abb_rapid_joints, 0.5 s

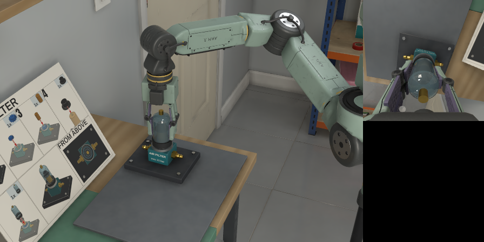R joints 73 112 -82 98 -67 95 133, 689 -169 120, 0 0 -100, 97 -26 0, 45. Torso joints 562. Base. Camera 697 993 890, -4 -84 -54, -100 6 -1
MoveAbsJ [72.7,112.3,-81.6,97.6,-66.6,95.0,132.5], vmax, fine, tool0;
g_MoveTo 45.5;
Set_torso [562.1];
Set_base [0.0,0.0,0.0];

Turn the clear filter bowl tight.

MoveAbsJ [73.3,116.0,-84.8,97.8,-63.4,91.4,166.1], vmax, fine, tool0;
g_MoveTo 35.4;
Set_torso [563.3];
Set_base [0.0,-0.1,0.0];
